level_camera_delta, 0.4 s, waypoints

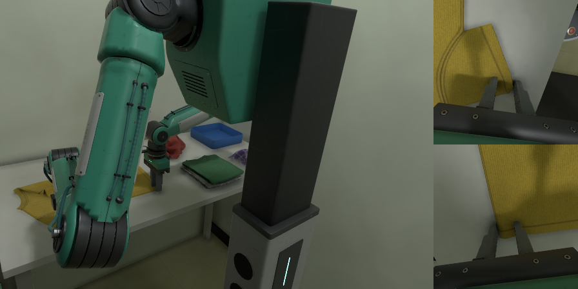R -173 588 974, 0 100 0, -62 0 78, 28. L -364 588 716, 0 100 0, 62 0 -79, 28. Base. Camera 603, 3 38 92, 100 -9 0

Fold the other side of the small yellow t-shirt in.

R497503504500500500490 L497502504499500500490 B500500500
